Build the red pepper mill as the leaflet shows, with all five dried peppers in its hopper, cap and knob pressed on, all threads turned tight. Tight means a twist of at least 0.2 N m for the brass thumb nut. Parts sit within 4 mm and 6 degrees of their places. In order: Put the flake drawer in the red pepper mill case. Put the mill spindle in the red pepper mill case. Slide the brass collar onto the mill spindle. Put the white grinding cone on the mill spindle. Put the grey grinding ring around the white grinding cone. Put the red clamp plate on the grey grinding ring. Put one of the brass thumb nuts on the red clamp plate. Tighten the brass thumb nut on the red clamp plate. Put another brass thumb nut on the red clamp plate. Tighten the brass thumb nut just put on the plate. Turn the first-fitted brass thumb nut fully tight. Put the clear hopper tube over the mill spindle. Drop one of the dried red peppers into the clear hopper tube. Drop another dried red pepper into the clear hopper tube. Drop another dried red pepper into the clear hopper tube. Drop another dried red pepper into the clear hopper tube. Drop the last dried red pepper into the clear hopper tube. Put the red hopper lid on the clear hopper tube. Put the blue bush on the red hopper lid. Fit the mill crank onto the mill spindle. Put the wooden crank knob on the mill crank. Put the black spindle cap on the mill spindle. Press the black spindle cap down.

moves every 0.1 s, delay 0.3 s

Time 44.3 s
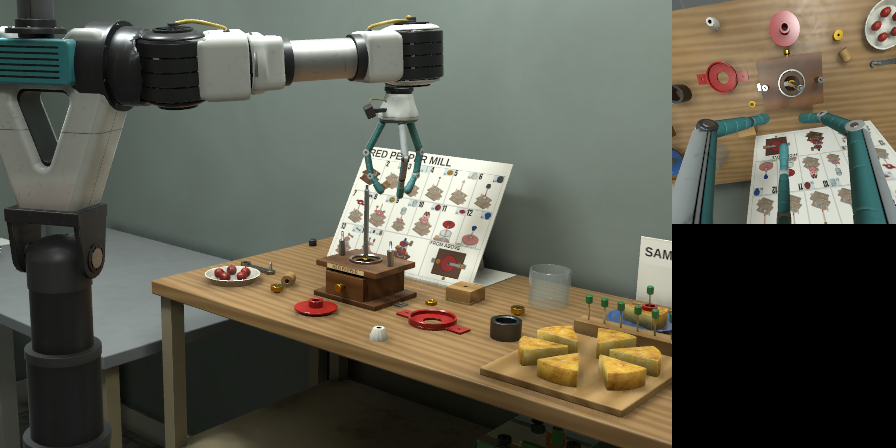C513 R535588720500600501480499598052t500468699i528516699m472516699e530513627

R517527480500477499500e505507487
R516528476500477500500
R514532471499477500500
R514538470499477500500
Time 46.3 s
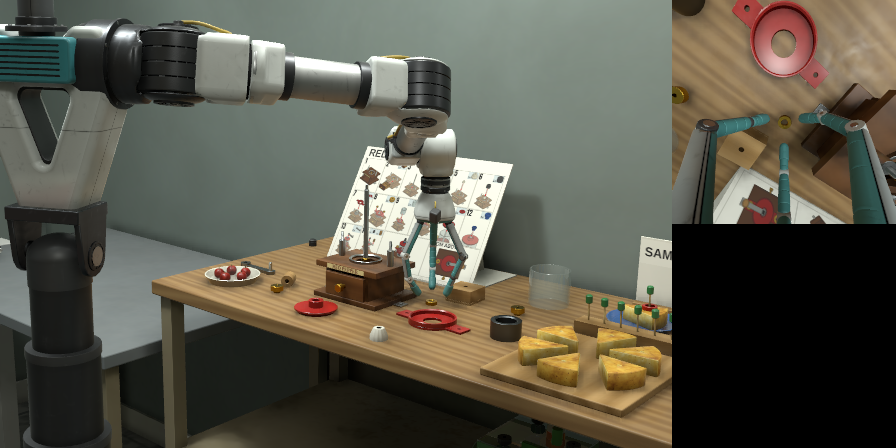C513 R552635702500600500419500558052t500468699i528516699m472516699e532528617

R498508499i496498499m504498499
R498505499t500507499i491495498m510494498
R498502499t500500501i499499500m501499500
Rt500499501i502501501m497501501
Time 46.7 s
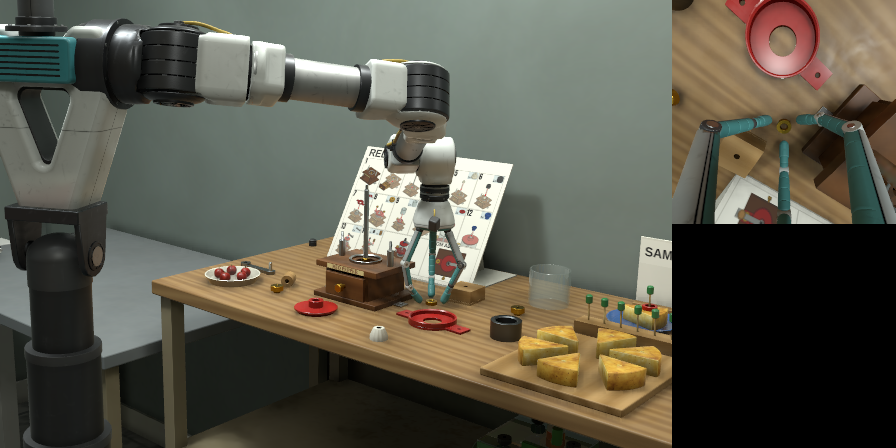C513 R552639702500600500419500558041t500473699i524514699m477514699e532529618

hold
hold
Rt500499500
Rm499501500
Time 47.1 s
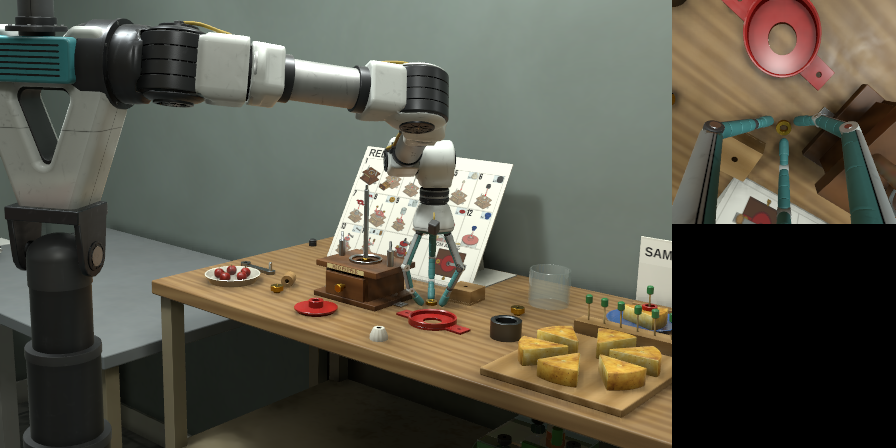C513 R552640702500600500419500558036t500475699i521512699m479512699e532530619

Rt500506500i496498500m504498500
Rt500512500i491495500m509495500
Rt500512500i490494500m510495500
Rt500505500i492495500m508495500
Ri499500500m501500500
Rt500506498i494497498m506496498
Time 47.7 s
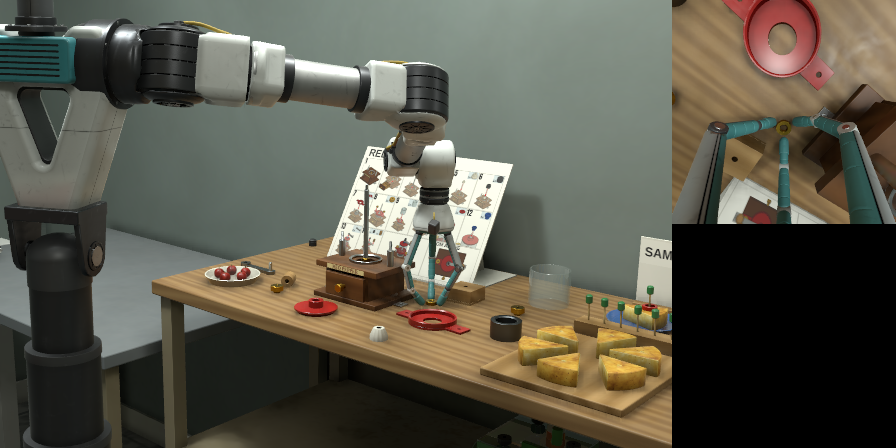C513 R552640702500600500419500558024t500483700i516510699m484509699e532530619

Rt500511496i488494495m512494495
Rt500513495i485491494m515491494
hold
Ri486490494
hold
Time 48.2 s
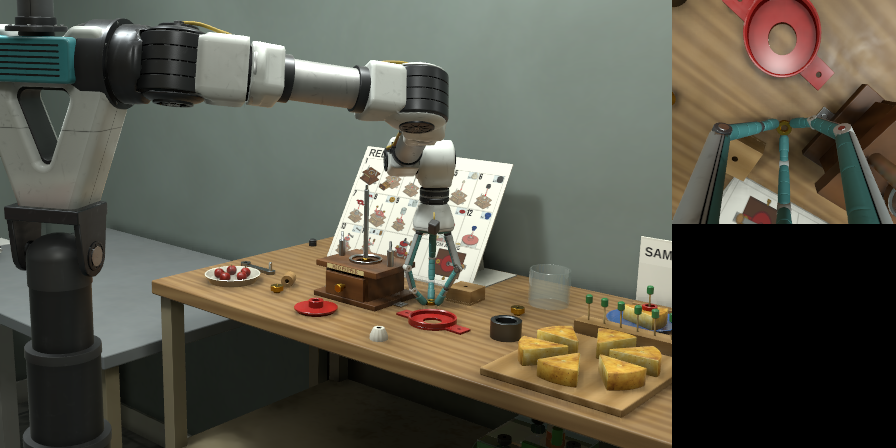C513 R552640702500600500419500558019t500485699i514509699m486508699e532530619

hold
R499486499
R499472499
R499454499
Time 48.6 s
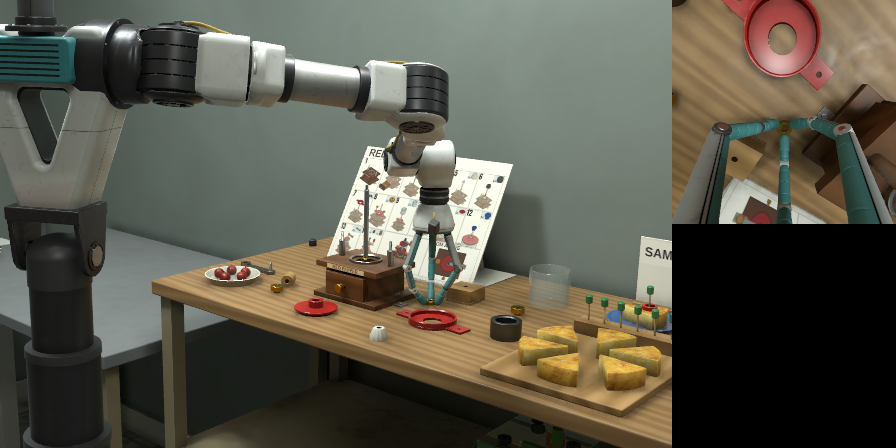C513 R552640702500600500419500558018t500486699i513509699m487508699e532530619

R498442499
R498434499e504479487
R496431500500501501500e504478491
R492431502500503501500
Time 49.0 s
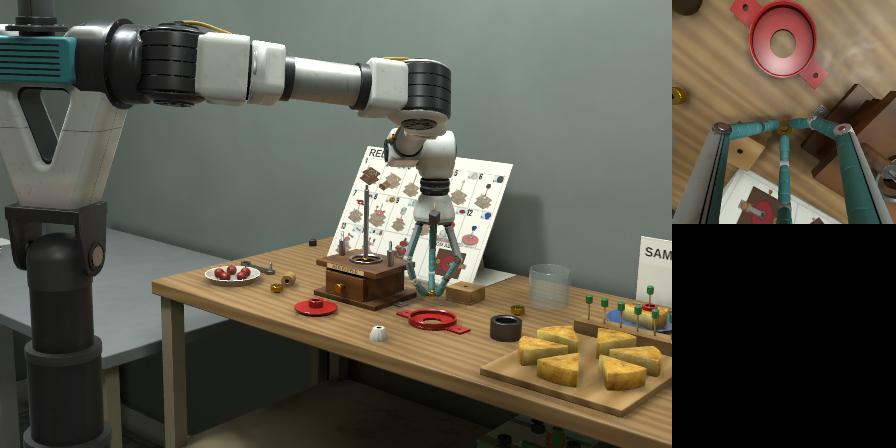C513 R552634702500600500419500558018t500486699i513509699m487508699e532528617

R486432504500507500500
R477435507499512500500
R469440510499516500500
R462448514499519500500m514490494
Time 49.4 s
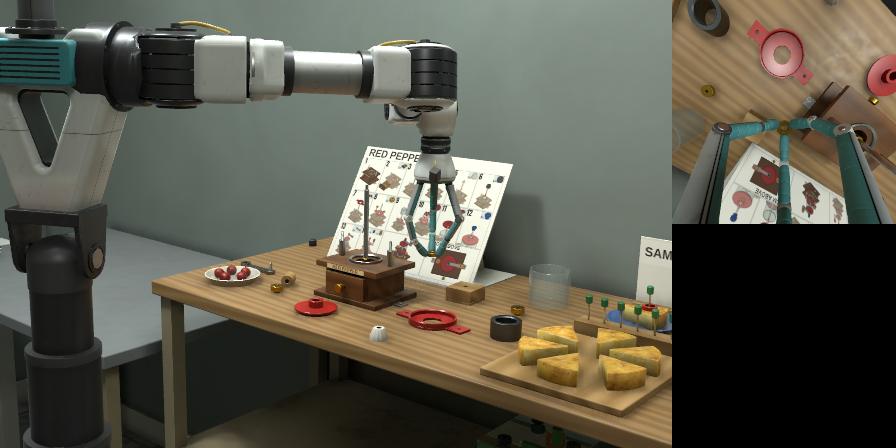C513 R551612702500600500420500559018t500486699i513509699m487508699e534521612

R458454515500522500500
R456459516500523500500e496485516
R455462516500523500500
R455464516500523500500
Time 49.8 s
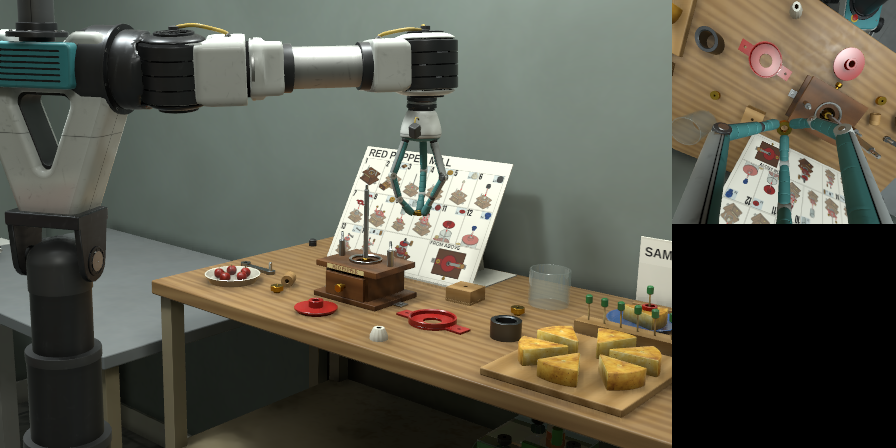C513 R543592705500600500430500572018t500486699i513509699m487508699e534516613

R456469515500523501500
R464482512500519501500
R473496509500514500500
R483506505500509500500
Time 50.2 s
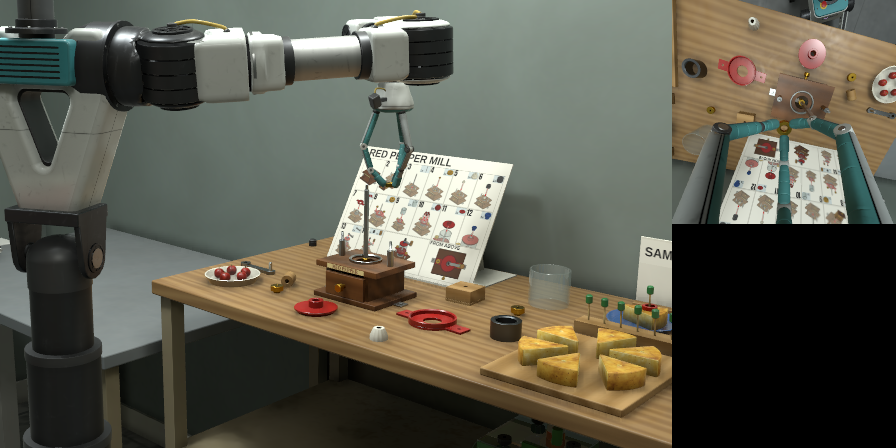C513 R528579711501600500451500587018t500486699i513508699m487508699e532511619

R491509502
R496507500i487489494m513490494
R498504499
hold
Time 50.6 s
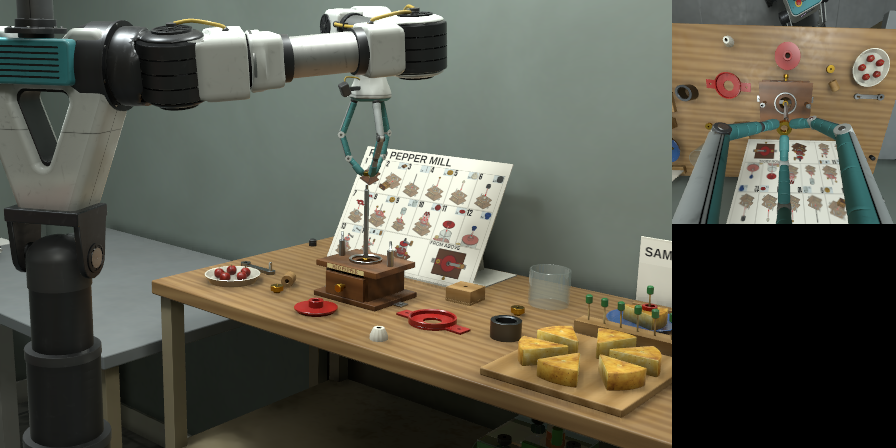C513 R518576714501600500468500595018t500486699i513508699m487508699e531509623

hold
hold
R499501499
R498503498501500499500
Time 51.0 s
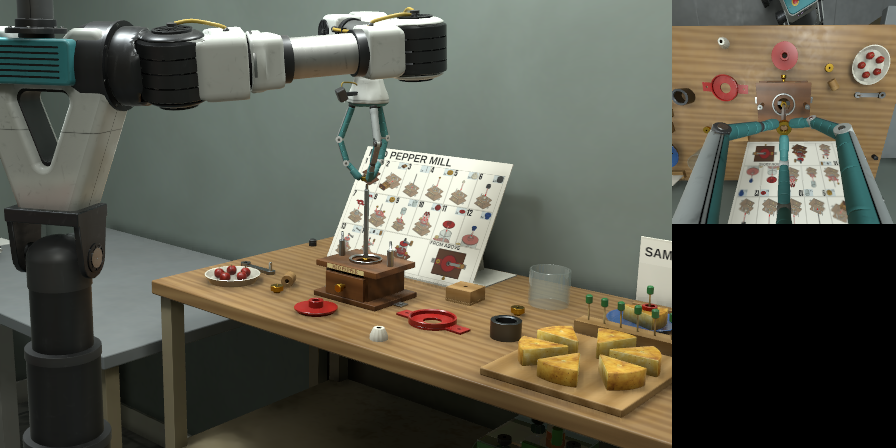C513 R518578715500600500470500595018t500485699i514507699m487508699e531510624

R498507498
R498509498
R498512499
R499512500
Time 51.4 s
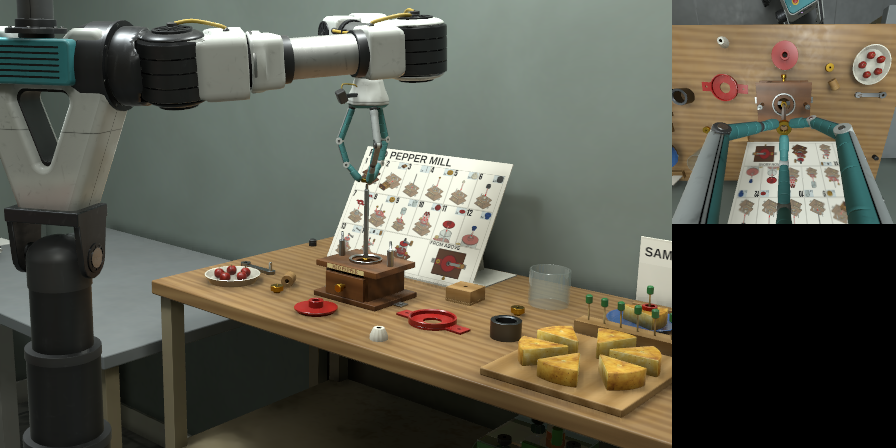C513 R518579715501600501470500595018t500485699i514507699m487508699e531511623

R499509500
hold
hold
R498499499t500511497i486491495m512489495
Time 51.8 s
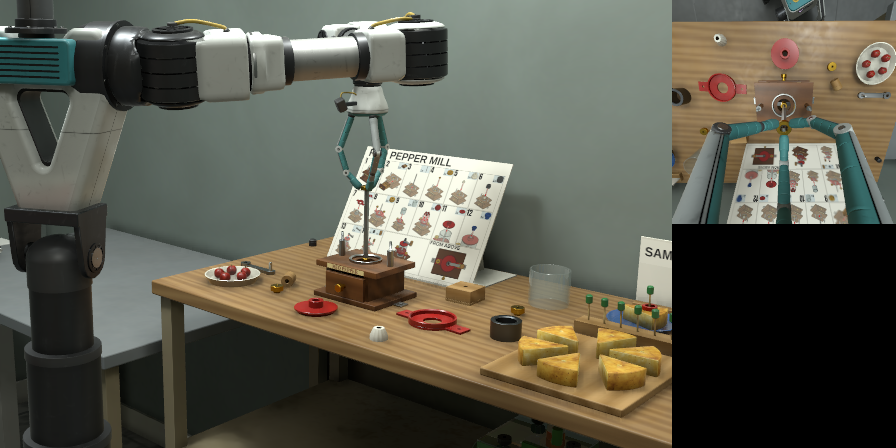C513 R518584715501600501470499595018t500485699i514507699m487508699e531512623

hold
hold
R498509499
R498520499e500504501
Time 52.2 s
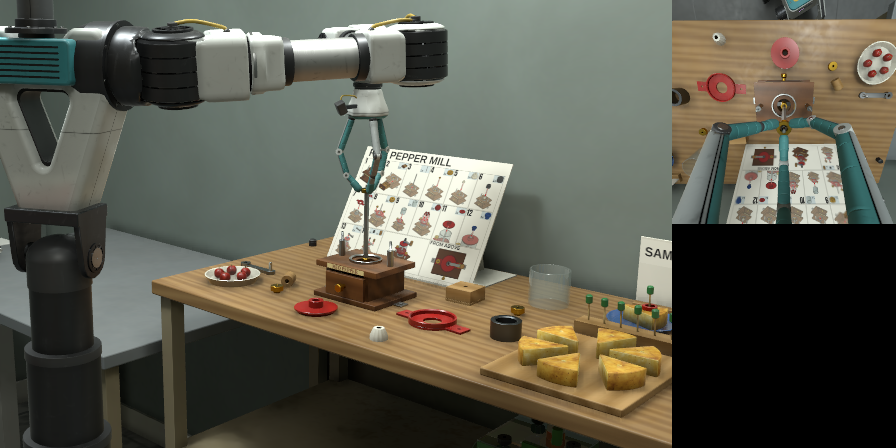C513 R518585715501600501470499595018t500485699i513507699m487507699e531513623

R498535499t500512496i488490495m513492495
R499544499
R499550499
R499552499
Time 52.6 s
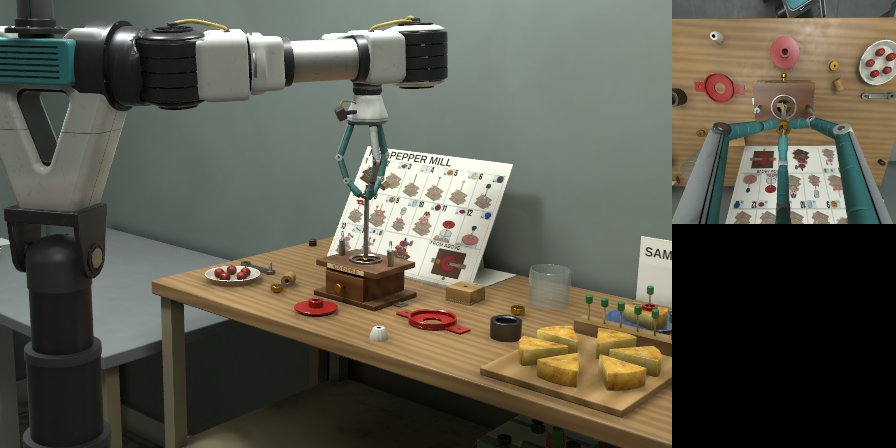C513 R518589715501600501470499595018t500484699i513507699m486506699e531513623

R498549499
R498545499
R498535499e498512505
R499526499e499506502
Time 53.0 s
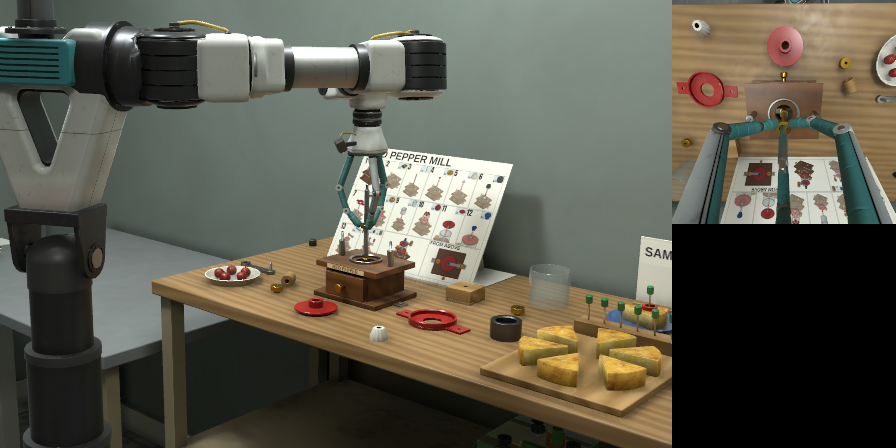C513 R518605715501600501470500595018t500484699i513507699m486507699e531518624

R499514499e499504503
hold
hold
R498499499
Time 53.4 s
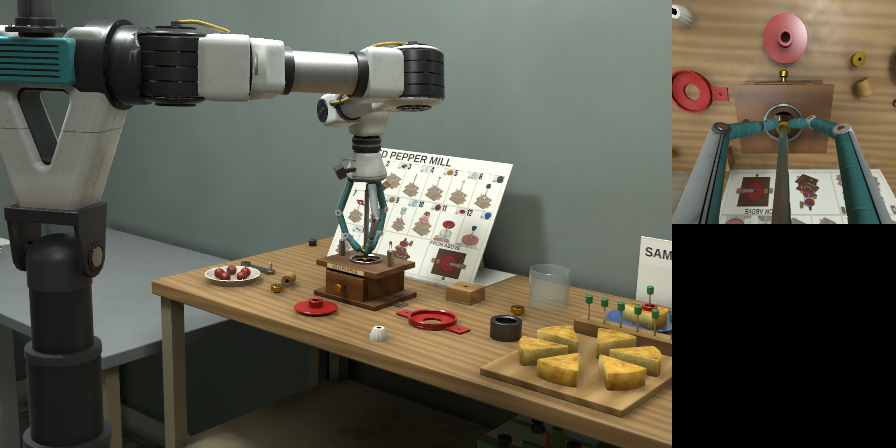C513 R518617715501600501470500595018t500484699i513507699m486507699e531522625

hold
hold
hold
Rt500506499i494495498m506495498
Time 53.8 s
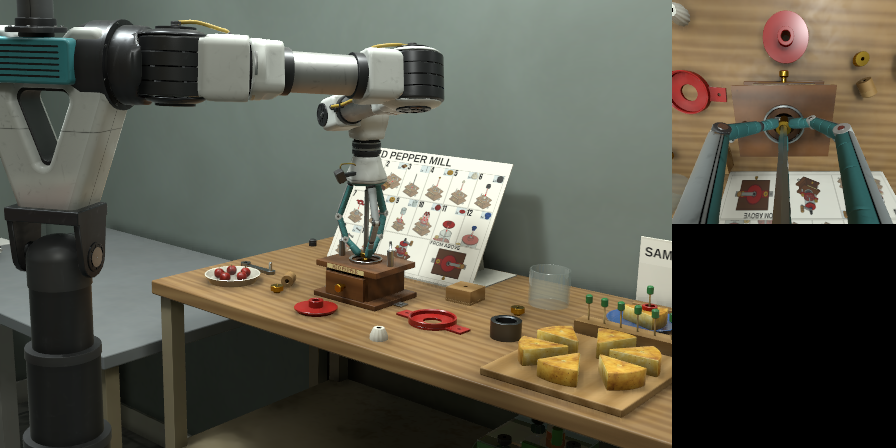C513 R518619715501600501470499595018t500484699i513507699m486507699e530523625

R499497499t500499500i500500501m500500501
Ri501500500m499500500
R498494499t500499500i501501500m499501500
R498485499t500498500i501501499m498501499
R498472499t500497499i502501499
